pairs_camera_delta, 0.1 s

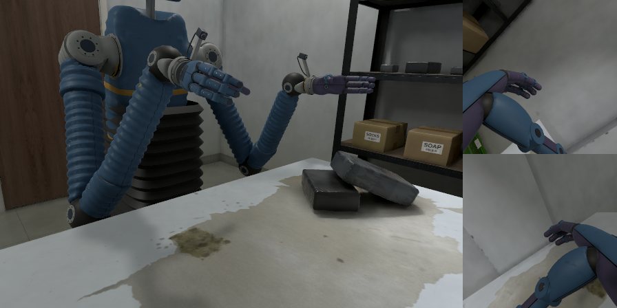R 29 -124 616, 91 40 -8, -16 16 -97, 116, tips 15 -45 127, 23 129 130, 6 129 130, -11 130 125. L 361 -221 938, 16 22 -96, -99 0 -17, 116, tips 15 27 139, 23 -111 142, 6 -111 142, -11 -111 137. Camera 1048, 3 -96 -28

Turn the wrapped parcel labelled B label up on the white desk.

R: position x=+49 y=+11 z=+22 rotation rx=+0.0 ry=-2.1 rz=+5.7 thumb thumb_x=+0 thumb_y=+0 thumb_z=+0 index index_x=+0 index_y=+0 index_z=+0 middle middle_x=+0 middle_y=+0 middle_z=+0 ring ring_x=+0 ring_y=+0 ring_z=+0 | L: position x=+0 y=+0 z=+0 rotation rx=+0.0 ry=+0.1 rz=-0.1
